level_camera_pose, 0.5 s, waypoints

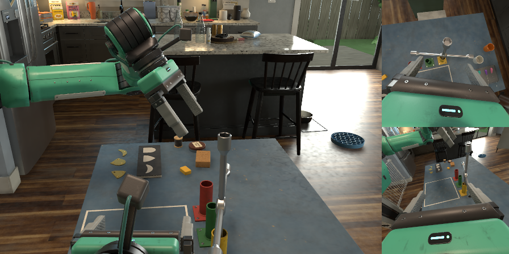R -64 313 382, 3 31 95, 100 -2 -2, 110. L -2 262 653, 57 81 -15, -26 0 -96, 110. Camera 644, 0 39 92, 100 -1 0
R484578346503531595600498498110 L500566413557581485474500404110

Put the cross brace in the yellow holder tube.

done
